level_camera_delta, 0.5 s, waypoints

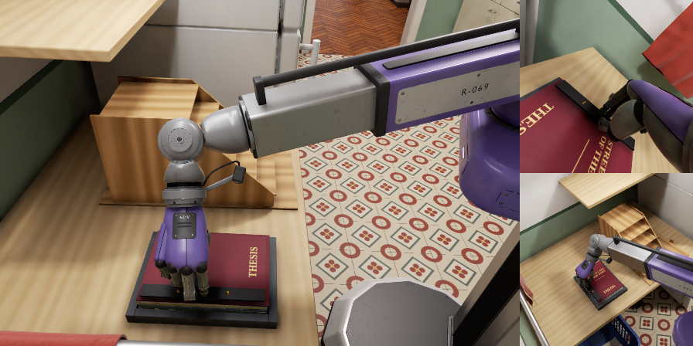R -75 513 355, 2 100 -7, 8 -7 -99, 5, tips 15 39 120, 23 56 121, 6 61 123, -8 29 64, -17 31 57. Base. Camera 576, 3 62 79, 100 -4 0

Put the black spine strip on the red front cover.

R500504500501501500495t500501499i500503501m500499499r500501502l500500502 B500500500
